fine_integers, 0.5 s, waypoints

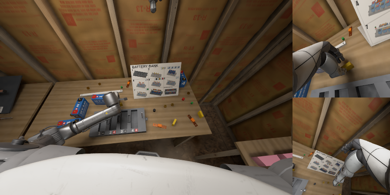R 561 30 676, 0 0 -100, 100 0 0, 104, tips 9 -10 133, 25 112 135, 7 113 135, -11 113 131. L 537 280 68, 0 0 -100, -92 -39 0, 27, tips 15 -29 134, 25 -72 135, 7 -72 135, -11 -43 71. Base. Head 5 55. Camera 127 8 759, 57 5 -82, 9 -100 0
56106,2964,67641,-22209,-22212,54,10370,876,-996,13307,2490,11225,13492,653,11268,13534,-1139,11308,13135,53704,27969,6751,-26217,17301,75,2667,1504,-2913,13405,2550,-7215,13546,657,-7185,13493,-1064,-4337,7109,0,0,0,929,9614

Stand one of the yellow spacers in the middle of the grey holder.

56122,2956,67638,-22215,-22218,53,10370,877,-993,13308,2491,11222,13493,654,11266,13535,-1140,11305,13136,53573,28092,4057,-26244,17239,40,2699,1517,-2959,13450,2550,-7124,13548,655,-7202,13500,-1129,-4337,7098,-7,9,4,949,9615
